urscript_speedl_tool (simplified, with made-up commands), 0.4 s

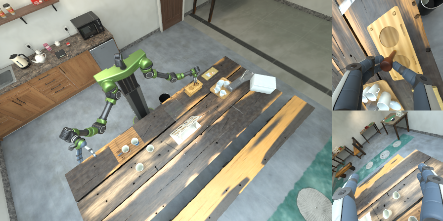R -644 1025 156, 37 51 -77, -91 37 -20, 126, tips 0 -75 146, 12 74 147, -12 74 147. L 319 1641 1321, 4 96 -28, -12 28 95, 18, tips 0 18 143, 12 -16 146, -12 -18 146. Base. Camera 1850, -6 89 46, 100 6 0

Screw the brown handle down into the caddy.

right: speedl(in_tool([0.000, -0.001, 0.000, 0.00, 0.00, 0.00]), a=5)
right: rq_move(0)
right: set_thumb([0.000, 0.000, 0.000])
right: set_index([0.000, 0.000, 0.000])
right: set_middle([0.000, 0.000, 0.000])
left: speedl(in_tool([-0.008, -0.001, 0.003, 0.00, 0.45, 1.63]), a=5)
left: rq_move(249)
left: set_thumb([0.000, 0.009, 0.007])
left: set_index([0.000, -0.009, 0.005])
left: set_middle([0.000, -0.009, 0.007])
set_base([0.000, 0.000, 0.000])
